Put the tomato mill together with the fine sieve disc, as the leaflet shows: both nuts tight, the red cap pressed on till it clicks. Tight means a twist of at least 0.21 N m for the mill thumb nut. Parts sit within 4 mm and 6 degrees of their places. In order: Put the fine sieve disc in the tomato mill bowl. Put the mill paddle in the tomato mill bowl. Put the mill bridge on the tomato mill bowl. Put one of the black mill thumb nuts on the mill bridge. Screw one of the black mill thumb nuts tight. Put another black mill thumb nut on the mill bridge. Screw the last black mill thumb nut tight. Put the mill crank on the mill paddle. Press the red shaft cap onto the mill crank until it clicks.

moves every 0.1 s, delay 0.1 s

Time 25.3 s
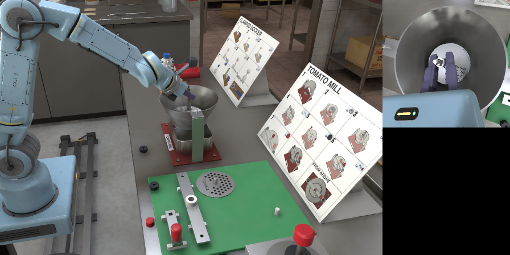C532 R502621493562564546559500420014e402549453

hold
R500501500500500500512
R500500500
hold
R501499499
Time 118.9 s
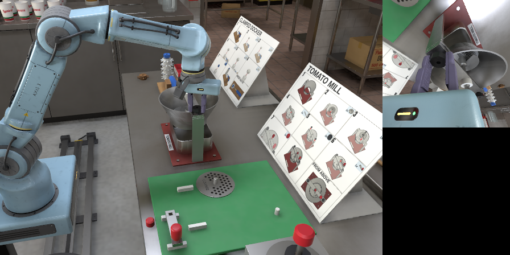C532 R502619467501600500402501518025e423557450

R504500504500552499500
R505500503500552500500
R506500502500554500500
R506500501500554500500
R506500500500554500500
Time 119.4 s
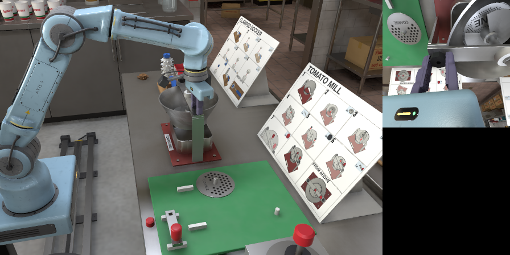C532 R504619469501600500470500595025e424558456

R506500499500553500500
R506500498500554500500
R506500496500556500500
R505500495500556500500
R504500494500555499500
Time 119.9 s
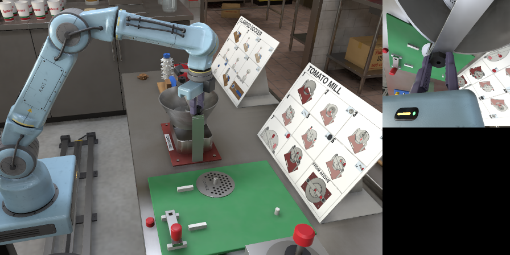C532 R507620469501600500566499575025e426560461

R503500494500553499500
R501500494500548500500
R500500495500540500500
R500500496500533500500
R500500496500528500500
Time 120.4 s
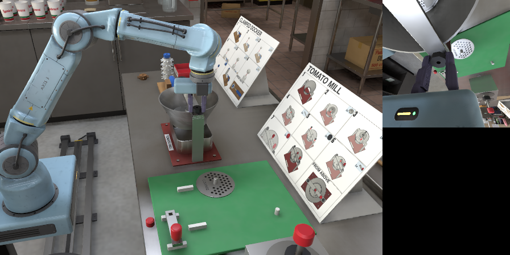C532 R508620466501600500600499493025e427562466

R499500497500524500500
R499500497500520500500
R499500498500517500500
R499500498500513500500
hold
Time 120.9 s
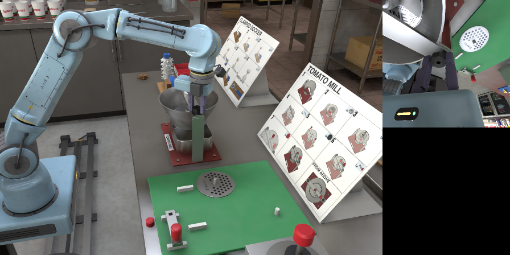C532 R508620465501600501588499453025e427562468

hold
R500500499500501500511
hold
hold
hold
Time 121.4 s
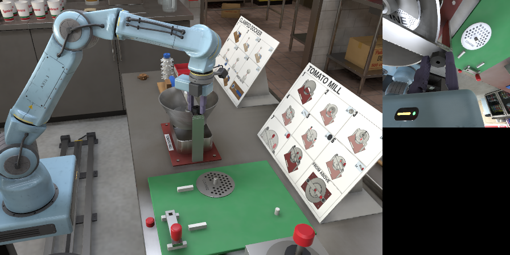C532 R508620464501600500586499448033e427562468

hold
hold
R501500500
hold
R501500499
hold
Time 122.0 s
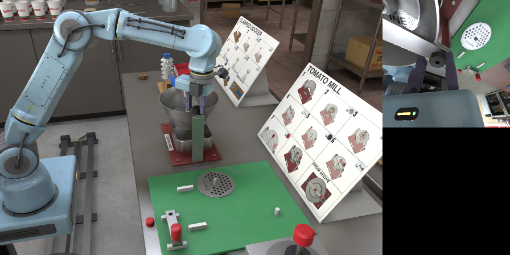C532 R508620464501600501585499448037e427562468

hold
R500495500
R500490500
R499483495501501499500
R497480488502503498500
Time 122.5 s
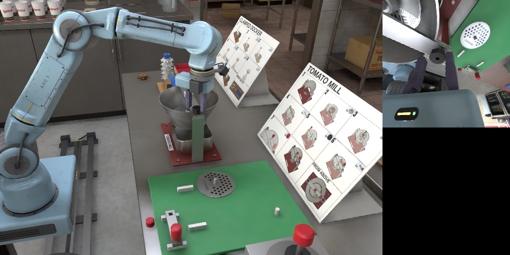C532 R508617464501600501585499448037e427562468

R494481476505505497500
R492486467507506495503
R490493458508507494500
R489497453509509493500
R489499450509509492500
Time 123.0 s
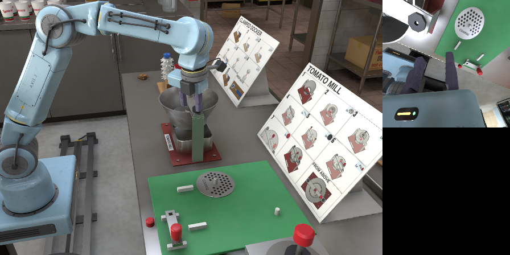C532 R504609447510599511579499439040e421557460

R489499450509509492500
R489499451509509492500
R489500451508509492503
R489502451508509492500
R490506454508509491500
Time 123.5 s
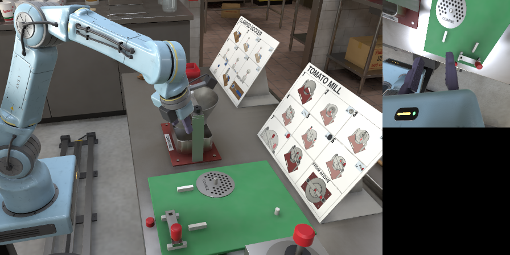C532 R499609423526594523569499427042e414553448

R491513455507509491500
R490519455507509491503
R491524458506509491500
R492528459506509490500
R492528460506509490500e512508481
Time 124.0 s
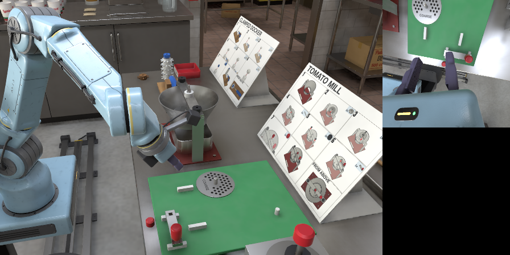C532 R494617398545584529555499417046e414554438

R492529459506509490500
R493529462505509490500
R494529466504508491503
R499527477503505493500
R502526486502503496500
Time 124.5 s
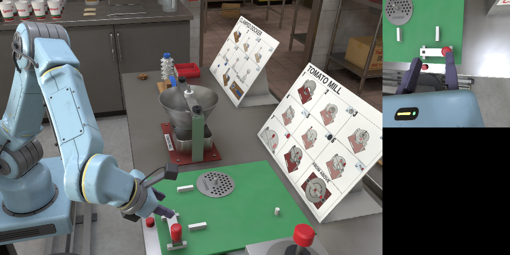C532 R490634376565570528540500408048e421559425

R504519495501502498500
R504511500
R502505501
hold
hold
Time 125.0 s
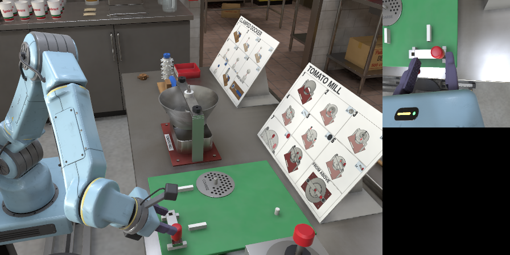C532 R492641374568568528538500408049e426563421

hold
R502505503
R504510505499500500500
R507517507
R508521507
R508521506
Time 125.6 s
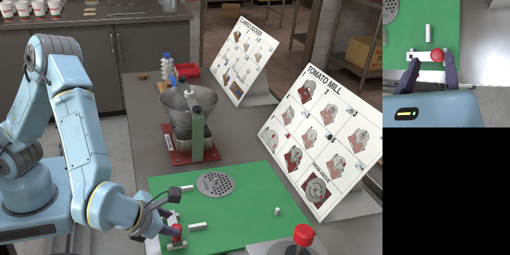C532 R494647376568568527538499408049e428564421

R506517505
R503512503
R502506502
hold
hold
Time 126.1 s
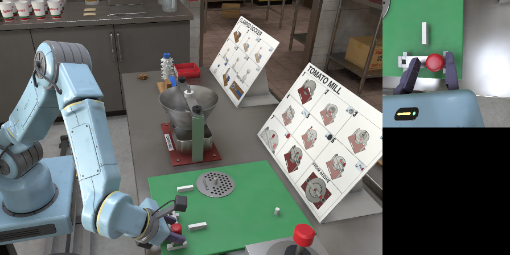C532 R496654378568568527538499407049e432568420

R500500500500500500469
hold
hold
hold
hold
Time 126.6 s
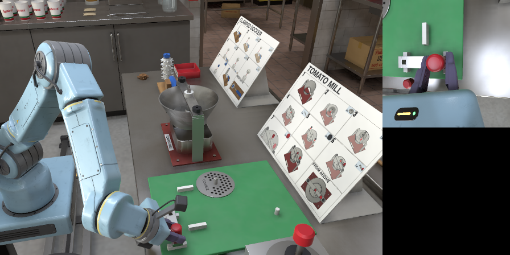C532 R497654378568568527538499407025e432568420

hold
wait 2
R500495500500500500490
R500488501
R500477504
R501468508
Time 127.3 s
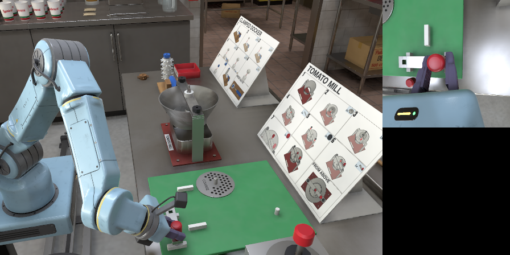C532 R497650379568568527538499407025e431567421

R502461515
R502457522
R503455529
R504454532
R504455533
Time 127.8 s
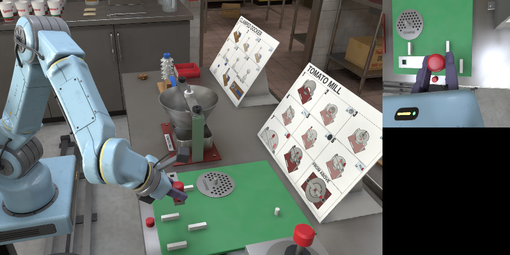C532 R497630388568568527538499407025e419557431

R504456533500501500500
R504457534
R504460537
R504470540
R505480546
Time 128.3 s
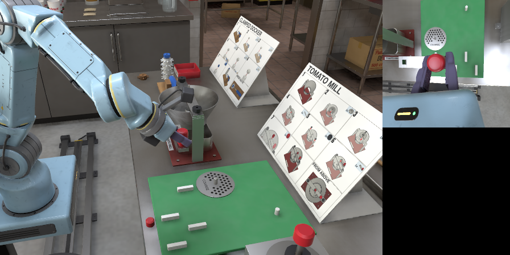C532 R500605409568568526537499407025e403549442

R506491551
R506497554
R506498556501501500500
R506497556
R506495555
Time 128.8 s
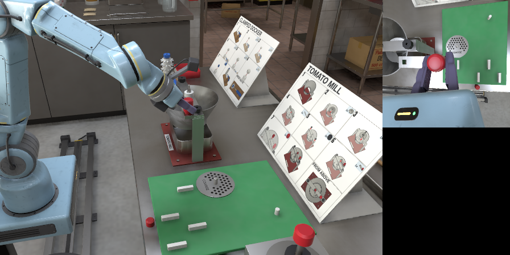C532 R503601438569568526536500407025e393546448

R506495555
R506494554500500500500
R506496551
R504502540
R503508528
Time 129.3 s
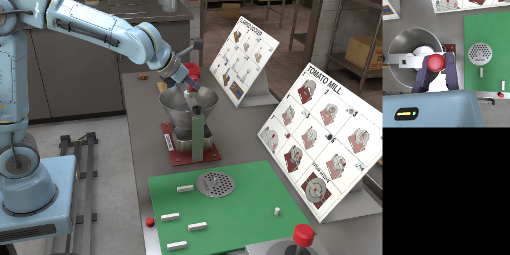C532 R506599466569568526536500407025e391546452

R501510515
R501510506
R500506501
hold
hold
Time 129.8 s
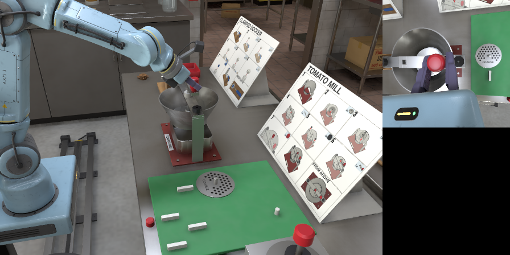C532 R506603472569568526536500407025e393547455

hold
R500500499
R500501499
R500502499
R500504500500501499500
R500505500
R499506500
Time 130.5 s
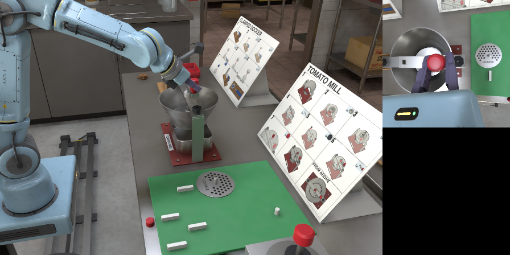C532 R506604471569568526535500406025e393547455

R500506500
R500506500
R500505500
R499505500
R500505500
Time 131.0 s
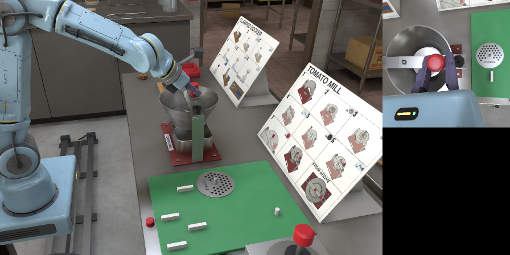C532 R506608471569567526535500406025e394547455

R500506500
R500506500
R500505500
R500503500
hold
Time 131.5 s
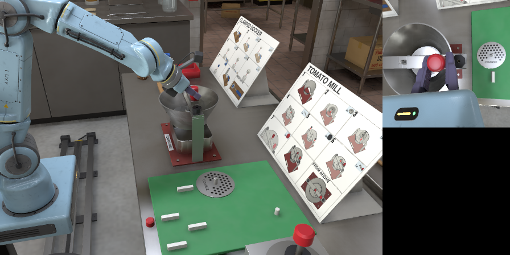C532 R506610472569567526535500406025e395547455

hold
R500501500499499500513
hold
hold
hold
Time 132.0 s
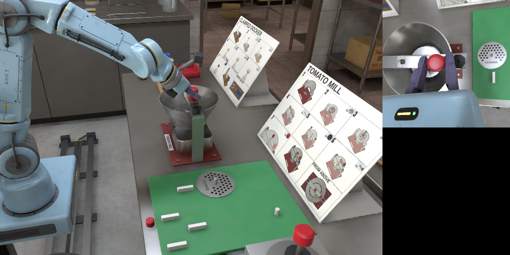C532 R506611471569567527536500407033e395547455

hold
R501500499
hold
hold
R500499500
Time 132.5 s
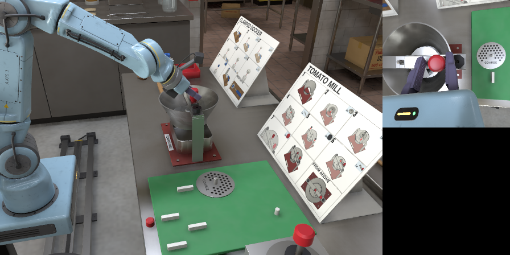C532 R506611471569567526536500407038e395547455

hold
hold
R498496499
R496490498
R492482496
